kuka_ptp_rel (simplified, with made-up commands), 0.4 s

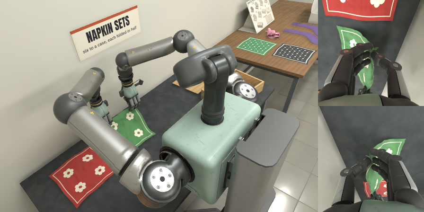R joints 116 14 -120 78 -72 29 -28, 614 -109 141, 0 0 -100, -100 0 0, 0, tips 0 -8 144, 23 7 146, 0 9 146, -23 7 146. L joints 116 10 -120 75 -72 30 -27, 617 83 141, 1 0 -100, 100 1 1, 0, tips 0 8 144, 23 -7 146, 0 -9 146, -23 -6 146. Torso joints 650. Base. Camera -196 452 934, 56 -53 -64, -73 -67 -9

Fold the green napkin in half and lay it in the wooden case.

R: PTP_REL {A1 7.53, A2 -0.10, A3 -2.06, A4 3.47, A5 0.22, A6 6.00, A7 1.76}
R: GRIP(0.1)
L: PTP_REL {A1 7.45, A2 0.55, A3 -1.66, A4 3.97, A5 -0.03, A6 5.73, A7 1.87}
SET_torso({t1 0.9})
